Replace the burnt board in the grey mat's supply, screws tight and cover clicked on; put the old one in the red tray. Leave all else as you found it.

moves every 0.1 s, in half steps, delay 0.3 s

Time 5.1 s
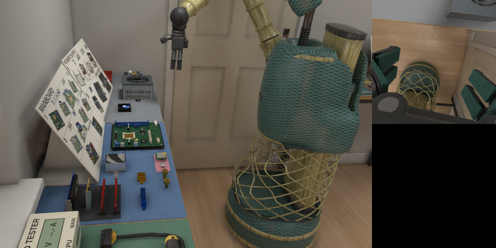C527 R494610624499600500501500600112e570505705

hold
R499492480497490503500
R498480452489476506500
R499472428484464508500
R499466413481456510500e471522512
R497464406480452511500e463528511
R498464404480452511500e460530507
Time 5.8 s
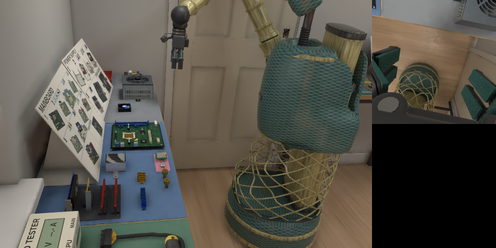C527 R494607617497600494488505599112e569505706

R498462404478452512500e455534503
R499462402478452512500e452538502
R498462404478450511500e448542496
R498462404478450511500e445544491
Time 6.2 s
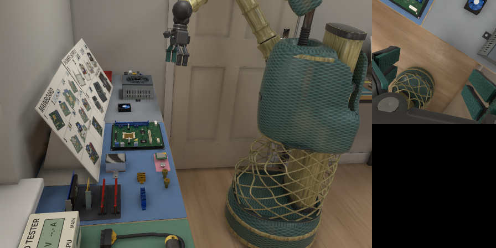C527 R494599597493598479454516587112e562511707

R499462402476452512500e443548485
R499464402476452512500e440552478
R498464404478452511500e439554469
R498462404478452511500e440558462
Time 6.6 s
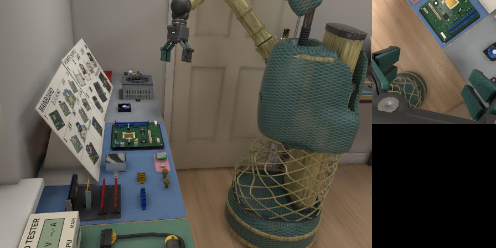C527 R494590576496593462424522561112e551519705

R502466410479456509500
R501470423482462508500
R500480448486474507500
R501492477492488503500
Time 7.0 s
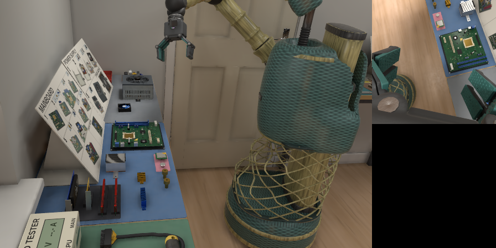C527 R494582556506586449406522526112e538530698

hold
hold
R500500500
B500500503
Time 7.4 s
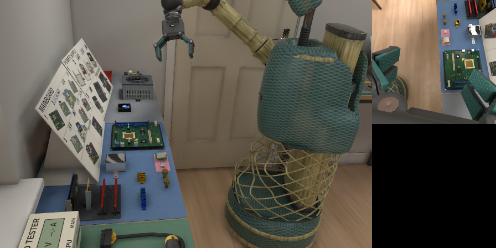C527 R494579547511582444402520509112e532537691

B500500512
B500500523
B500500535
R502500496 B500500545
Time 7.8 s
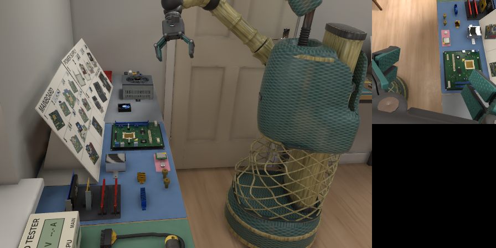C527 R494579546512582444402520509112e532537691

R502500496 B500500554
R502500496 B500500562
B500500569
B500500574
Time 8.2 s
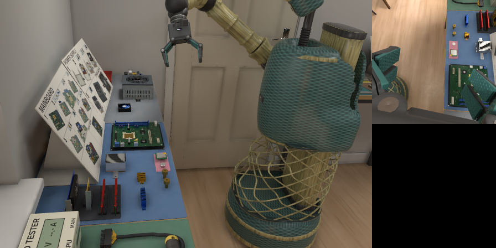C527 R506579525519582446402520495112e523537673

R503500499 B500500577
B500500578
B500500577
B500500574
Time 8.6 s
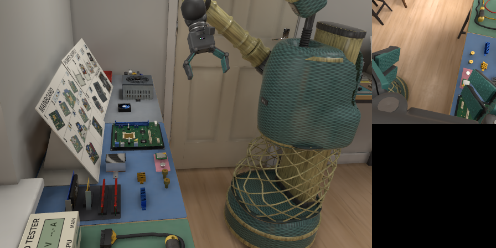C527 R527579498529582451405520476112e516537651

B500500569
B500500563
B500500556
B500500547
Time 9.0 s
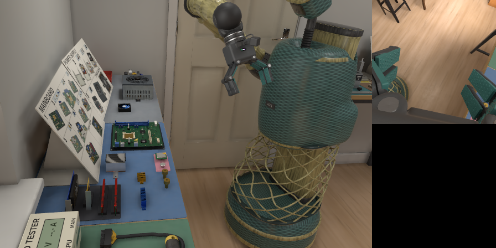C527 R559579472540582459413520455112e513537618

R497498501 B500500536
B500500525
B500500513
R497500503 B504500508
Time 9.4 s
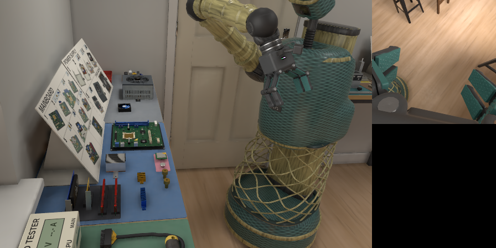C527 R584579459546582466421520442112e515537594

B515500513
B529501525
R501506492 B541501536
B550502543
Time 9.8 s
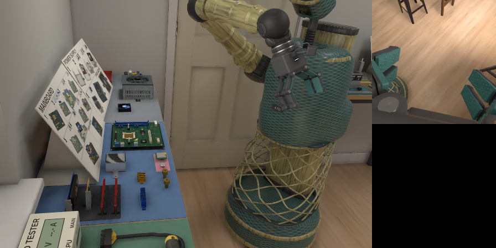C527 R589578456547582467424519439112e516537586

B555502548
B555502547
B549502543
B539501535
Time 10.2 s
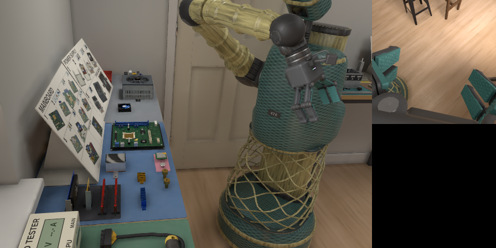C527 R596579435551582473431520430112e509537560

B526501522
hold
R498498504
hold
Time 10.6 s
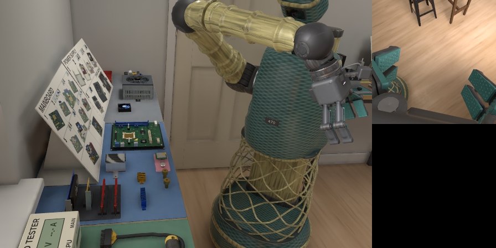C527 R605579416554582480440520422112e503537527

hold
hold
hold
hold
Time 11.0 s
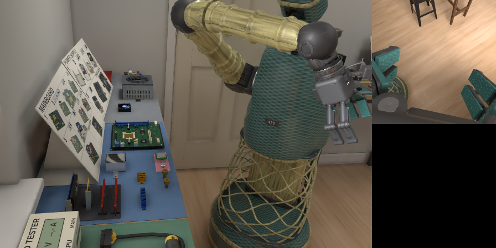C527 R605579415554582480441520422112e503537523

hold
R494502498500500500460
R468512493503506503460
R439526486507512509460
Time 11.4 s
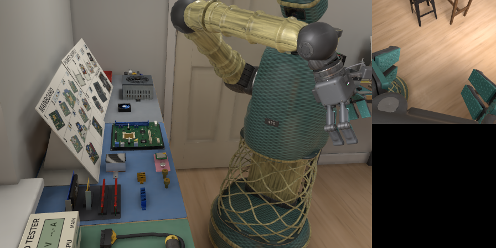C527 R605579415554582480441520422112e503537523

R419534482509514510460
R411538479510514513476
R409538480510516513500e487506505
R409538480510516513500
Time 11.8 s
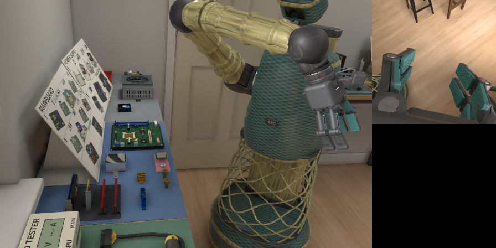C527 R596583413549585480435520426064e502537524

R407538479510516513500
R410538478510516513500
R410538478510516513500
R409540480510516513500e499510493
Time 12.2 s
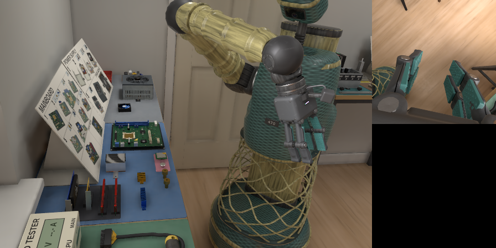C527 R576591408540590481426519436052e498538526

R409540480509516515500e497512490
R410538478509516515500e501512487
R410538478510516513500e504512484
R410540478510516513500e505514483
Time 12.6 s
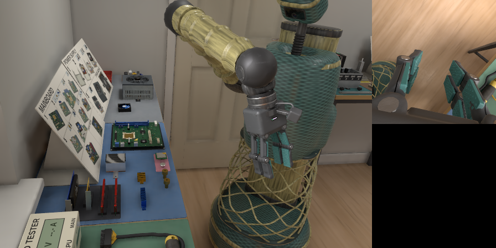C527 R555600403529594484417517447052e497540525

R407538479511516515500e506516479
R409538480509516515500e507518477
R411538479509516515500e508524475
R410538478510516513500
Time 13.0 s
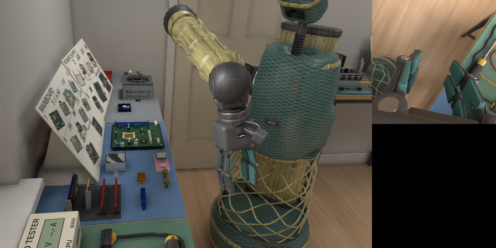C527 R535609398519598488410513458052e497543522

R410538478510516513500
R411538479509516515500
R420534480507514514500
R433530484506512511500
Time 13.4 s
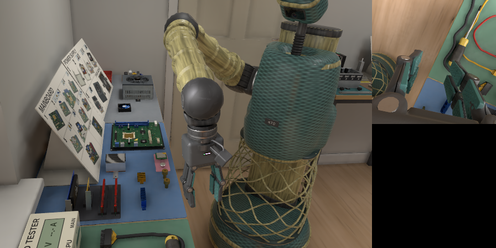C527 R515617394509599494405507470052e498549517

R461518490504508506500
R489506495
hold
hold
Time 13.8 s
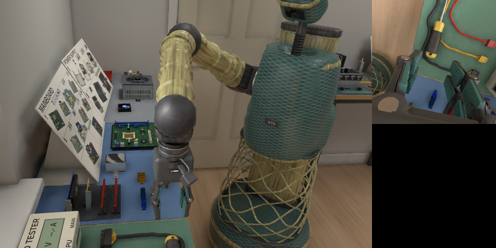C527 R498624390501600500402501480052e501555510

hold
hold
R509522495
R514550486500498500500e501526483
R519572480502496501500e505538478
